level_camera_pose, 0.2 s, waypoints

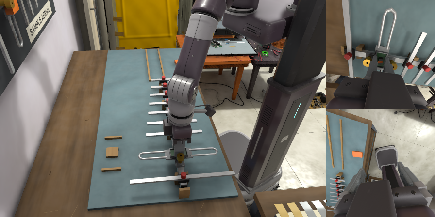R 240 406 1277, 0 100 0, 85 0 53, 94. L 56 585 530, 1 100 1, -11 -1 99, 21. Base. Camera 667, 1 63 78, 100 -2 0
R560602569500600500585500553094 L514646383501600501489499599021 B500500500

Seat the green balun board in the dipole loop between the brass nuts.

L514641383501600501489499599021
